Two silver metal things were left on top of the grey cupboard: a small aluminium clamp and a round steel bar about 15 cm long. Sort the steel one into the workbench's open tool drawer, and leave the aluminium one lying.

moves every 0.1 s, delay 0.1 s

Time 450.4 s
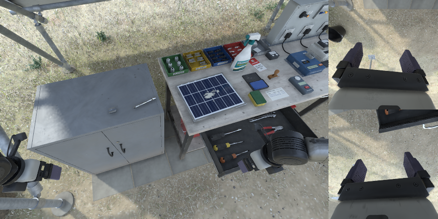C559 R579645282500600500596500529094e648563257 L398632269503600503599497512094e358591196

hold
B501500497
B504500488
B508500476
B513500464
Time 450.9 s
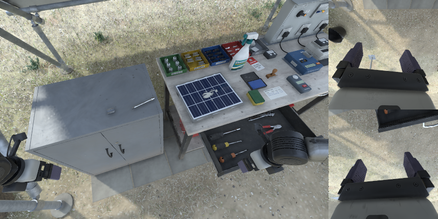C559 R579645282500600500596500529094e648563258 L398632269503600503599497512094e358590194

B517501452
B520501442
B523502434
B525504428
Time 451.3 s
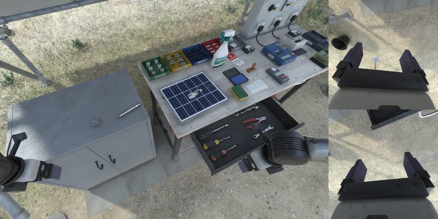C559 R579645282500600500596500529094e647563259 L398632269503600503599497512094e359590191

B527506423
B528507420
B528508419
B527510420
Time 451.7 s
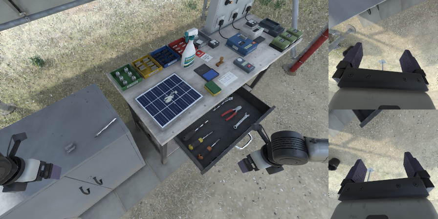C559 R579645282500600500596500529094e647563260 L398632269503600503599497512094e359591190

B525511423
B522512427
B519512434
B517511443
